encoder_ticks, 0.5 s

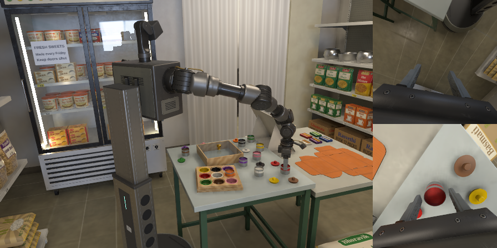R joints 73 44 -122 47 -48 18 -8, 534 -564 48, 0 0 -100, -93 -37 0, 67. L joints 94 56 -123 120 -63 -12 -141, 400 380 176, 0 0 -100, -94 34 0, 67. Torso joints 925. Camera -832 -1167 786, 67 67 -31, 70 -72 -5
2878,2548,658,2579,1506,2255,1956,67,3123,2690,646,3408,1334,1913,449,67,925

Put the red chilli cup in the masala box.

2860,2536,658,2554,1517,2264,1954,67,3122,2689,646,3407,1334,1913,449,67,925
